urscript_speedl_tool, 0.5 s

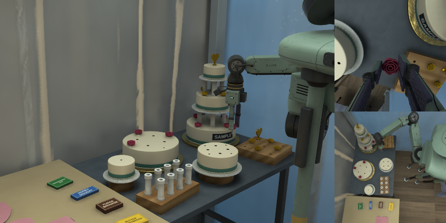R 280 567 1680, 1 100 0, 40 0 92, 31. Base. Camera 727, 1 30 96, 100 -2 0

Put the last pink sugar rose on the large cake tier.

speedl(in_tool([0.183, -0.165, -0.027, 0.00, 0.00, 0.00]), a=5)
rq_move(191)
set_base([0.000, 0.000, 0.000])
